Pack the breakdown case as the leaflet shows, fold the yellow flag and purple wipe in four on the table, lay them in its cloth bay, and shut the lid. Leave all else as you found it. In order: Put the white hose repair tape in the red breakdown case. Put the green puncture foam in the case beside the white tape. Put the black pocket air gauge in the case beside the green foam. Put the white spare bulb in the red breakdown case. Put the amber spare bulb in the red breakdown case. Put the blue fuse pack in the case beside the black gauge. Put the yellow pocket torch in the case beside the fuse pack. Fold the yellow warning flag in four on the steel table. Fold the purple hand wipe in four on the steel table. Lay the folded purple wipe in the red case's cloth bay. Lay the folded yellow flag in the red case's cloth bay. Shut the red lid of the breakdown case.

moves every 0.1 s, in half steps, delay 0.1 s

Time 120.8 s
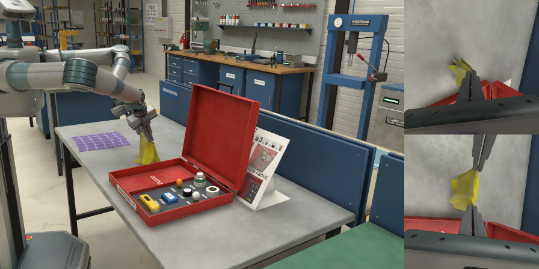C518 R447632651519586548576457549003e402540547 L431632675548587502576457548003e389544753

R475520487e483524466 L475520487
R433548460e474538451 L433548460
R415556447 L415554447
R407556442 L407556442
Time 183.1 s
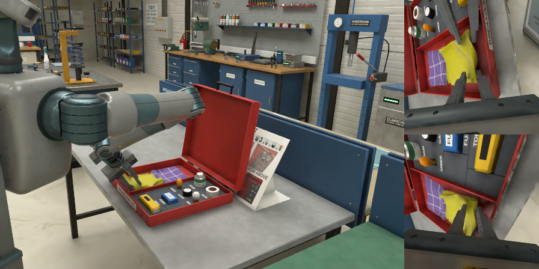C518 R439660582529582548428552455028e493563546 L425660603558581501428552454028e303591612

R476444485 L477444483
R481436486 L481436486
R487428490 L487428490
R494436494 L494436494
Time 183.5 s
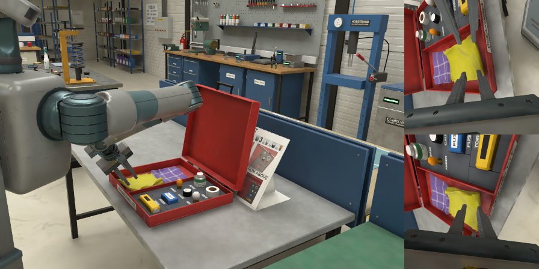C518 R435651580529582548428552455028e491558548 L422651601558581502428552454028e299587612

R498458496 L499458494
L499480497
hold
hold
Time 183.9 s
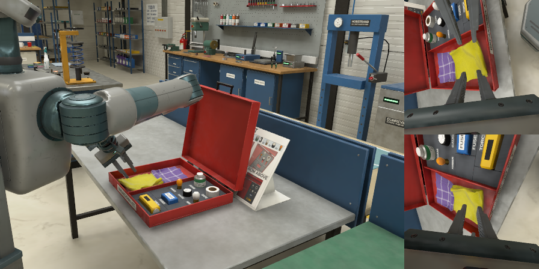C518 R435644580529582548428552455028e491552548 L421644600558581501428552454028e299583613

hold
R501452498 L492456514500498500500e491466506
R504406498 L478420536500494500500e477442507
R512370503 L456416578500484500500e449434499
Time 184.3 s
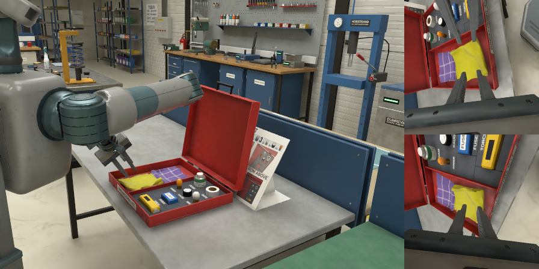C518 R435641580529582548428552455028e491551548 L420641602558581502428552454028e298582613

R523364505499506502500 L436442611500476500500
R538380512496528510500 L420472639500470500500
R550400515493552519504 L414488649500468500500
R564420519491572525500 L412496652502468501500
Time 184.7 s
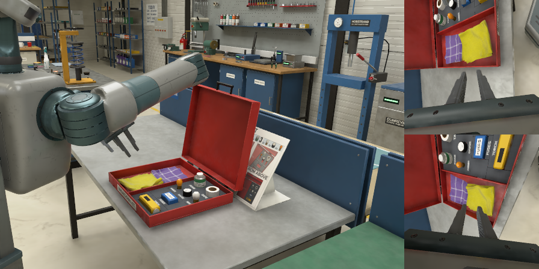C518 R439620581531584545423550460030e495534543 L410632620557581509435552444028e288573612

R576430522492580528500 L417498644502470501500
R581436525491582530500 L441498602502478501500
R584438524491582530503
R583438526491582530500 L489496517
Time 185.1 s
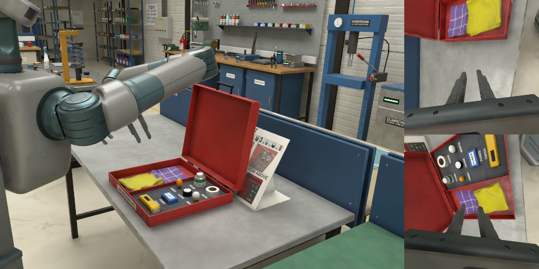C518 R451608586533591526406535497035e503528535 L397632642555581518444552435028e278570608

R582436528494582529500 Le503496502
R580436531501582529500 L498498499
R579438533507582526500
R579438535516582524500
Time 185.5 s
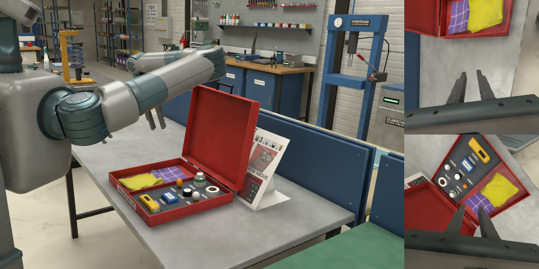C518 R464598591524597509411519541035e509526528 L396632643555582519445552435028e278570607

R581438536520582522500
R580438538521582523500
R580438538521582523500
R580438538522582521500
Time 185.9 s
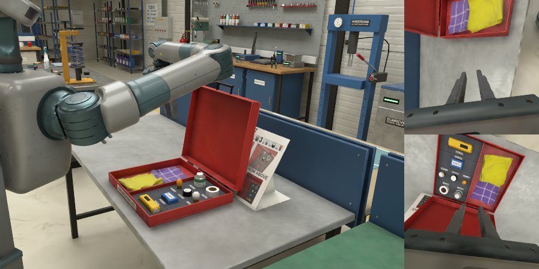C518 R477588597515598509438502579035e515525522 L396632643555582519445552435028e278570607

R579436540522580521500
R582436539524580518500
R583436540525582513500e504478482
R586436540527582505500
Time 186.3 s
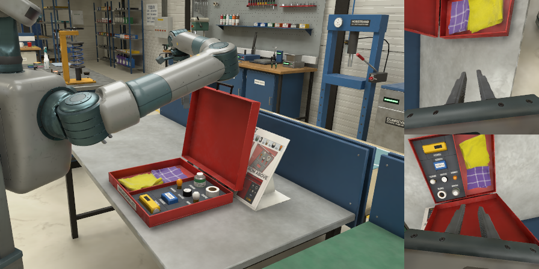C518 R490578605509598516481486597035e518524517 L396632643555582519445552435028e278570607

R588436541530582497500
R588436541530582493500
R589436539530582493500
R589434539530582493500
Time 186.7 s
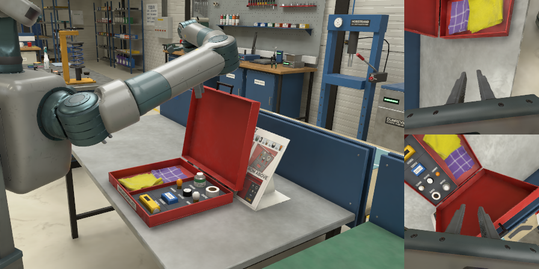C518 R505568612519595525527470591035e518519514 L396632643555582519445552435028e278570607

R590434537530582493500
R589434535530582493500
R584438531529578492500
R558456520520556494500
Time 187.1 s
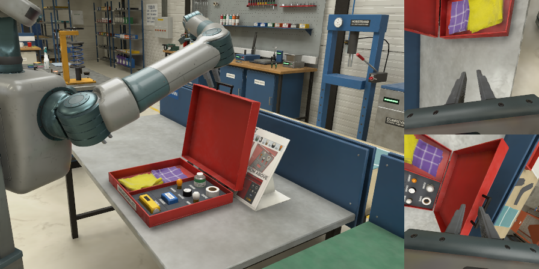C518 R520557619535590528564456563035e514514517 L396632643555582519445552435028e278570607

R532474508
hold
hold
R500498496501500498500
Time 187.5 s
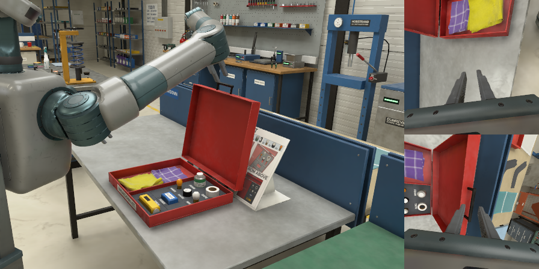C518 R526553621542587526573451547035e510512520 L396632643555582519445552435028e278570607

hold
R499500497
hold
hold
hold
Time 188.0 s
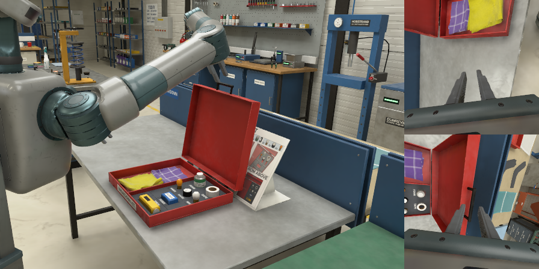C518 R526553621542587527573450547035e510512520 L396632643555582519445552435028e278570607

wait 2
R512522503
R522542509502502501500
R529556514
R528552512
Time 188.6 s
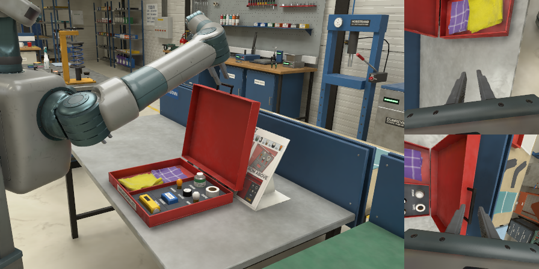C518 R528557622542587527573450546035e511514520 L396632643555582519445552435028e278570607

R518536509
R509516501
hold
R500498496500498500497
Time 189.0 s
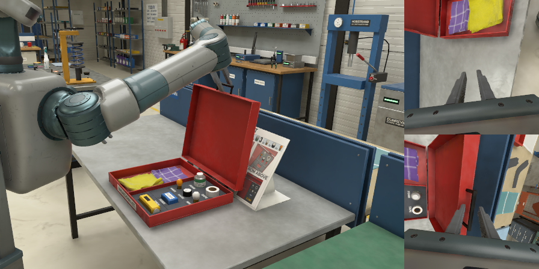C518 R531563624542587527574450546035e512518522 L396632643555582519445552435028e278570607

hold
R501500498500500500497
hold
R499498497500500500497
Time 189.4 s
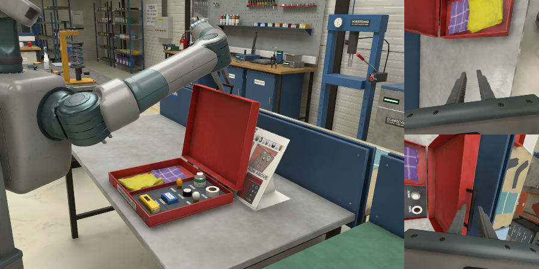C518 R531563624542587527573450546029e512518522 L396632643555582519445552435028e278570607

hold
R499496494500500500497
R500498496
R500498496500500500497
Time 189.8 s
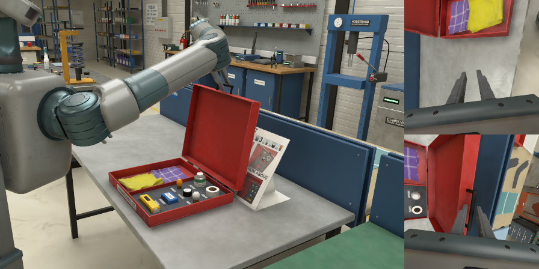C518 R530563624542587527573450546023e512518522 L396632643555582519445552435028e278570607

hold
R500500496500500500497
hold
R500498496500500500497
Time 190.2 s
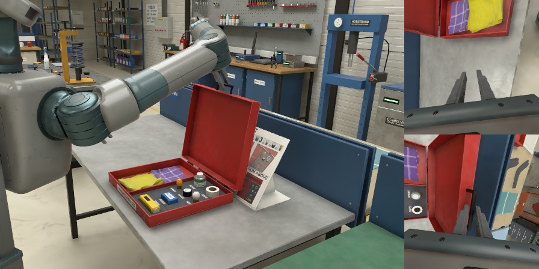C518 R530563624542587527573450546017e512518522 L396632643555582519445552435028e278570607

hold
R499498497500500500497
hold
R499498497502500501497
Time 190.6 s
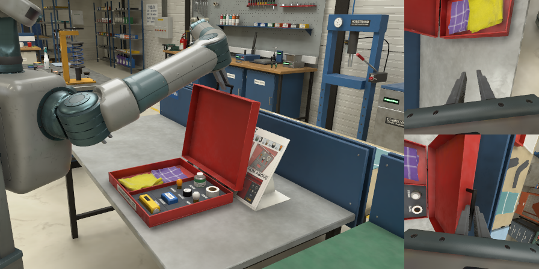C518 R531563624542587527573450546011e512518522 L396632643555582519445552435028e278570607

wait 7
R482494487499500502500
R462490474498500503500
R432484455497500505500
R408484440496500510500e508476476
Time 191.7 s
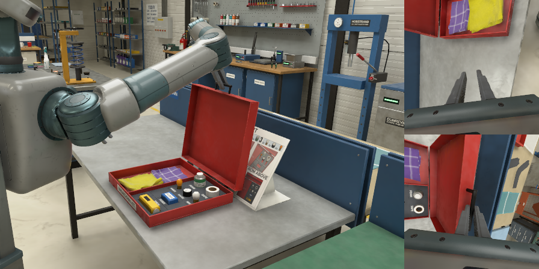C518 R528562622542587526574451547011e512517521 L397632643555582519445552435028e278570607

R389488428495500511500
R377494421494500513507
R372504418492500514500
R370512417492500514500
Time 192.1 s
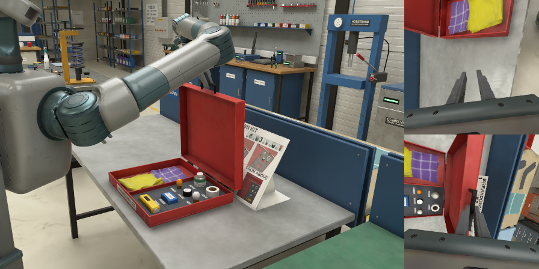C518 R510560611538589524575455548012e514513516 L396632643555582519445552435028e278570607

R372522418492500514500
R372530418492500514500
R374540419492500514500e499502502
R376548420492500514500e496504507
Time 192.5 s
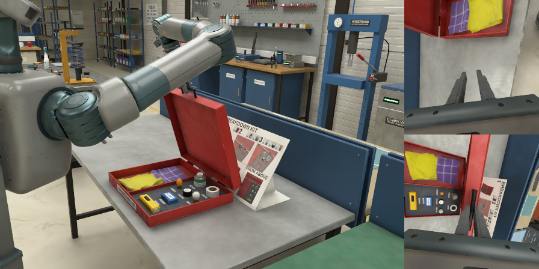C518 R489564597532593520578462550011e515511513 L396632643555582519445552435028e278570607

R379558422492500514500e494508513
R382564424492500514500e492514521
R386574426492500514500e492522528
R390580431492500514500e490528534
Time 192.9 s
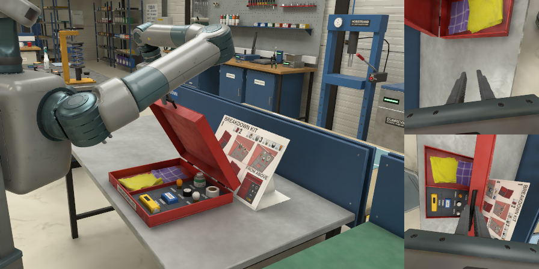C518 R470574585526595516580469551012e514511515 L396632643555582519445552435028e278570607

R393590433492500514500e489538540
R398596436492500514500e487542544
R405604441493500515500
R410608444493500515500
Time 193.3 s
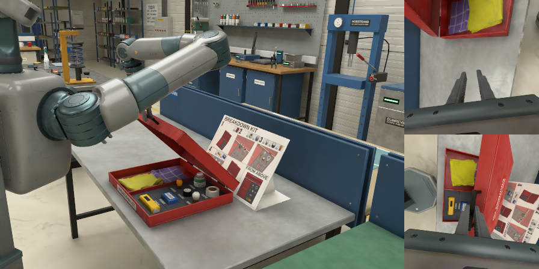C518 R452589574520597512582477552012e512516521 L396632643555582519445552435028e278570607

R418616446492500514500
R423620450493500512500
R432626455493500512500e482584548
R436630460493500512500
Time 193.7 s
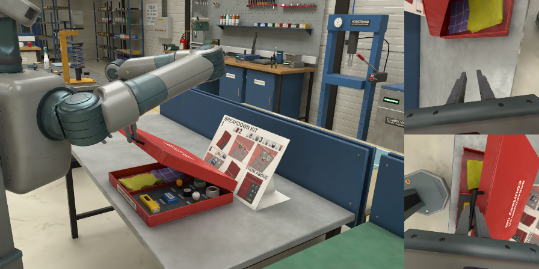C518 R439608566513599508583484553011e509526529 L396632643555582519445552435028e278570607

R444634465493500512500
R451636469493500512500
R461628476493500512500
R471618479495500511500e497596512
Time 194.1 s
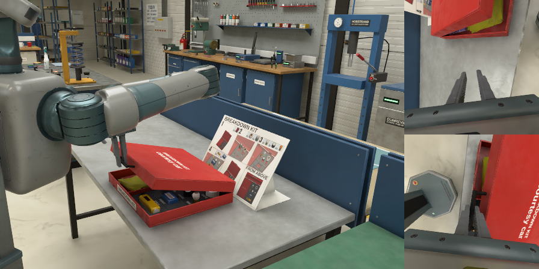C518 R430631560507600504584492553012e505542536 L396632643555582519445552435028e278570607

R479600485496500510500
R484582488497500508500
R489560491496500507500
R493544493
